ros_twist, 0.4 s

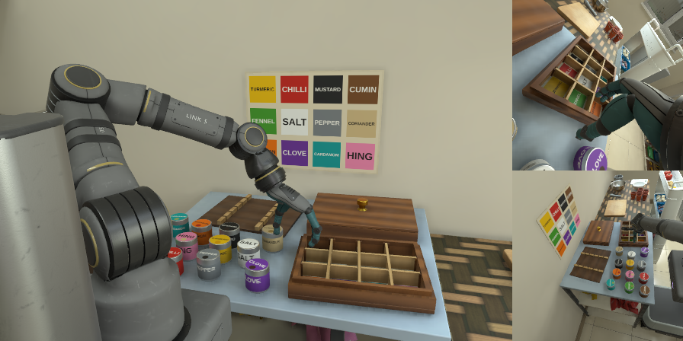R 381 -163 94, 4 7 -100, -17 -98 -7, 67, tips 13 -1 105, 18 79 106, 3 79 106. Base. Camera -365 -323 478, 91 29 -30, 30 -95 -3

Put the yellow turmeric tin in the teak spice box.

twist: {linear: {x: 0.007, y: 0.205, z: -0.006}, angular: {x: -0.07, y: 0.06, z: -0.67}}
gripper: {position: 0.067}
thumb: {thumb_x: 0.000, thumb_y: 0.000, thumb_z: 0.000}
index: {index_x: 0.000, index_y: 0.000, index_z: 0.000}
middle: {middle_x: 0.000, middle_y: 0.000, middle_z: 0.000}
cmd_vel: {linear: {x: 0.000, y: 0.000}, angular: {z: 0.000}}
